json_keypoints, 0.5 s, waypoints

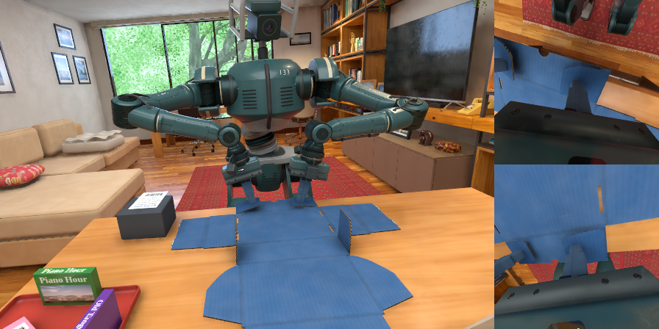R 334 -88 32, 1 23 -97, 0 -97 -23, 0. L 333 62 21, 0 -25 -97, 0 97 -25, 0. Base. Camera 1118 -110 377, -96 2 -29, 4 100 -7
{"right": {"points": [333.4, -115.7, 148.7, 334.1, -78.6, 34.2, 334.2, -98.1, 29.6]}, "left": {"points": [332.5, 92.6, 137.4, 332.9, 72.0, 18.8, 333.0, 52.7, 23.8]}, "base": [0.0, 0.0, 0.000]}

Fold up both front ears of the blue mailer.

{"right": {"points": [331.4, -106.9, 222.5, 336.4, -67.8, 107.0, 329.2, -110.7, 100.6]}, "left": {"points": [334.9, 89.2, 206.6, 335.2, 75.2, 86.2, 335.3, 42.3, 94.8]}, "base": [-0.3, -0.3, -0.001]}
